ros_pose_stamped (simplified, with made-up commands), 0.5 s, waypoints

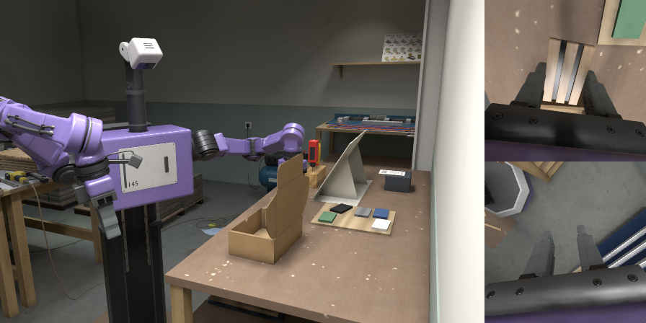R 554 -262 242, 1 17 -99, 100 -7 0, 34. L 331 466 124, 0 1 -100, 93 36 0, 51. Base. Camera 1372 -485 574, -80 56 -23, 58 82 -1
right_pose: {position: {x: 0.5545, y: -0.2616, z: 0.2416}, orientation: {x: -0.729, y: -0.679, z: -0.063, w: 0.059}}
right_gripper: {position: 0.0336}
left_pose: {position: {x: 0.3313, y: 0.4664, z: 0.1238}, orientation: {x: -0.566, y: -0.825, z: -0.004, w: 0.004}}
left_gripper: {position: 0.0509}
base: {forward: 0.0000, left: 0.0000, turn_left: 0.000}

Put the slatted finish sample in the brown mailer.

right_pose: {position: {x: 0.5540, y: -0.2614, z: 0.2419}, orientation: {x: -0.729, y: -0.679, z: -0.063, w: 0.060}}
left_pose: {position: {x: 0.3918, y: 0.3151, z: 0.1107}, orientation: {x: -0.531, y: -0.847, z: 0.001, w: -0.002}}
left_gripper: {position: 0.0451}
base: {forward: 0.0002, left: 0.0000, turn_left: 0.000}
